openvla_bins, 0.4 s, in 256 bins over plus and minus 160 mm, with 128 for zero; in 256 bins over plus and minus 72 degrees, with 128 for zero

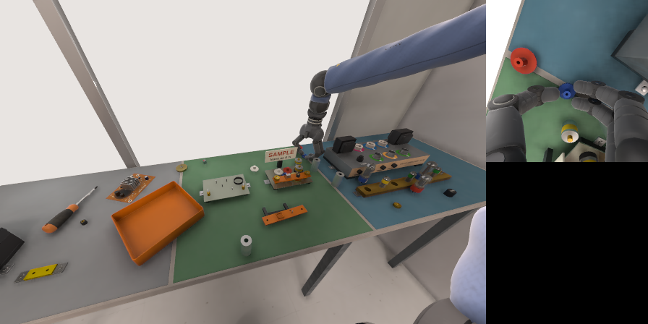R 320 -30 835, 1 80 60, 65 45 -61, 20, tips 0 -23 159, 15 20 160, -15 19 160. Base. Head -9 37. Camera 487, 0 -80 -60

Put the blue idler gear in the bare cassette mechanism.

129 117 119 128 128 128 9 128 128 128 128 128 128 128 128 128 128 128 128 128 128
